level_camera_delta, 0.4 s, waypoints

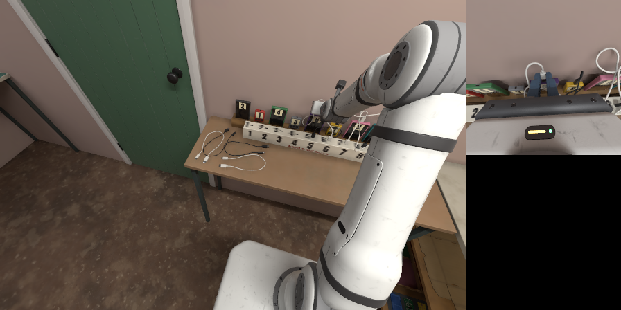R 371 515 653, 22 59 78, 96 0 -28, 11. Base. Camera 705, 0 78 62, 100 0 0

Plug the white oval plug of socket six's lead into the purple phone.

R500506499500500500495 B500500500
